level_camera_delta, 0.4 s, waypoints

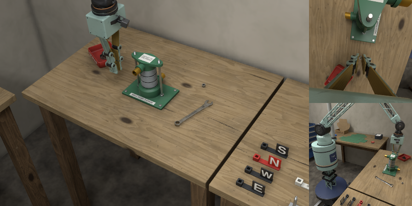R -222 931 1275, 0 100 1, -57 1 -82, 12. Camera 997, -5 66 75, 100 8 0

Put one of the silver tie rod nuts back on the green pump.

R520414486499435500489
